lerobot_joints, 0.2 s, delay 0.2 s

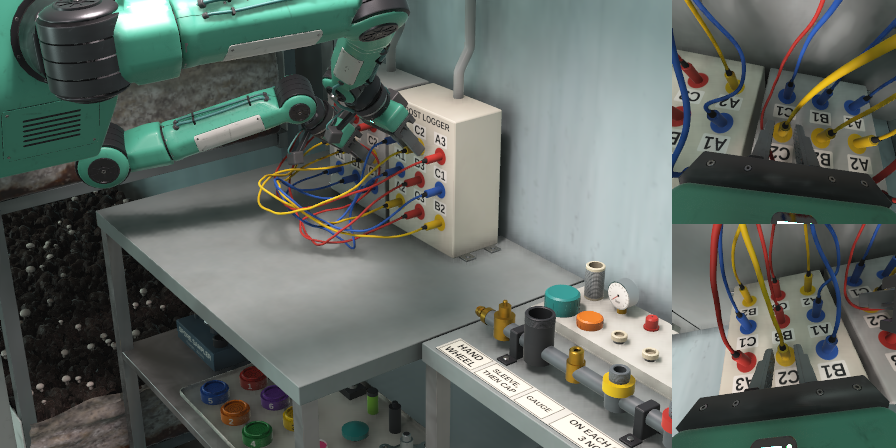R joints 94 9 -126 81 -130 50 -82, 745 -17 1061, 64 1 -76, -2 100 0, 29. L joints 25 6 -25 85 -5 -65 28, 738 138 994, 71 2 -71, -2 100 0, 28. Torso joints 855. Base. Camera -374 -1595 1800, 47 78 -42, 85 -53 -3
{"right_j1.pos": 93.6, "right_j2.pos": 8.9, "right_j3.pos": -126.1, "right_j4.pos": 80.6, "right_j5.pos": -130.0, "right_j6.pos": 49.8, "right_j7.pos": -81.9, "right_grip.pos": 26, "left_j1.pos": 25.2, "left_j2.pos": 5.9, "left_j3.pos": -24.9, "left_j4.pos": 85.3, "left_j5.pos": -4.6, "left_j6.pos": -65.1, "left_j7.pos": 28.0, "left_grip.pos": 26, "t1.pos": 855.0, "forward.pos": 0.0, "left.pos": 0.0, "turn_left.pos": 0.0}

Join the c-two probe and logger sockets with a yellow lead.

{"right_j1.pos": 94.8, "right_j2.pos": 9.7, "right_j3.pos": -125.8, "right_j4.pos": 83.5, "right_j5.pos": -130.2, "right_j6.pos": 51.2, "right_j7.pos": -80.7, "right_grip.pos": 26, "left_j1.pos": 24.0, "left_j2.pos": 6.5, "left_j3.pos": -25.1, "left_j4.pos": 89.5, "left_j5.pos": -4.8, "left_j6.pos": -67.7, "left_j7.pos": 28.2, "left_grip.pos": 26, "t1.pos": 855.1, "forward.pos": -0.2, "left.pos": 0.0, "turn_left.pos": 0.0}
